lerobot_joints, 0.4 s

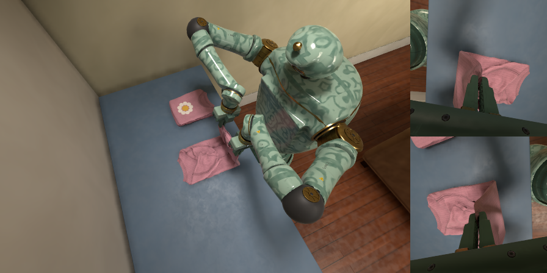R joints 126 26 -109 135 116 -85 41, 359 -82 187, 18 0 -98, -98 1 -18, 4. L joints 122 25 -105 134 118 -91 44, 357 76 187, 17 1 -98, 98 0 17, 5. Torso joints 273. Base. Camera 598 325 971, -16 -43 -89, -92 39 -2
{"right_j1.pos": 125.5, "right_j2.pos": 26.2, "right_j3.pos": -108.9, "right_j4.pos": 134.5, "right_j5.pos": 116.0, "right_j6.pos": -85.2, "right_j7.pos": 40.9, "right_grip.pos": 4, "left_j1.pos": 121.8, "left_j2.pos": 25.1, "left_j3.pos": -105.1, "left_j4.pos": 133.5, "left_j5.pos": 117.7, "left_j6.pos": -90.7, "left_j7.pos": 43.7, "left_grip.pos": 4, "t1.pos": 272.8, "forward.pos": 0.0, "left.pos": 0.0, "turn_left.pos": 0.0}

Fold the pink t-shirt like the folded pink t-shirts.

{"right_j1.pos": 122.6, "right_j2.pos": 27.3, "right_j3.pos": -109.3, "right_j4.pos": 127.1, "right_j5.pos": 116.6, "right_j6.pos": -86.0, "right_j7.pos": 32.9, "right_grip.pos": 0, "left_j1.pos": 118.7, "left_j2.pos": 26.1, "left_j3.pos": -105.4, "left_j4.pos": 125.9, "left_j5.pos": 117.6, "left_j6.pos": -91.2, "left_j7.pos": 35.7, "left_grip.pos": 6, "t1.pos": 272.7, "forward.pos": 0.1, "left.pos": 0.0, "turn_left.pos": 0.0}
